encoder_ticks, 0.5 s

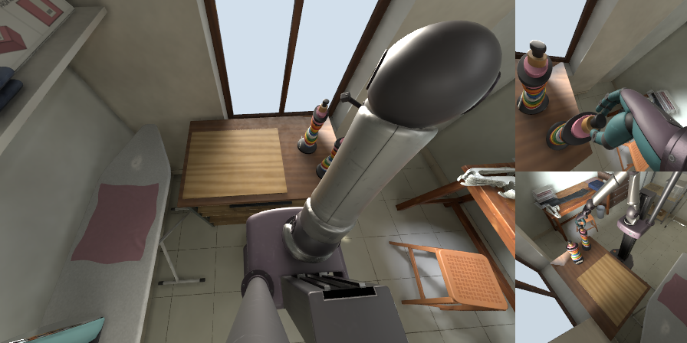R joints 22 19 -16 113 -15 14 27, 449 -293 1157, -1 0 -100, 65 -76 -1, 35, tips 15 22 124, 24 72 125, 7 72 125, -10 41 66, -21 39 59. Torso joints 846. Base. Camera 6 148 1712, 46 -3 -89, -7 -100 0
2298,2260,1869,3330,1883,2210,2355,35,15,22,124,24,72,125,7,72,125,-10,41,66,-21,39,59,846,0,0,2048

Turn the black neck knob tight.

2816,2294,2360,3302,2246,2244,1588,35,15,22,124,24,73,125,7,72,125,-10,41,65,-21,39,59,846,0,0,2048
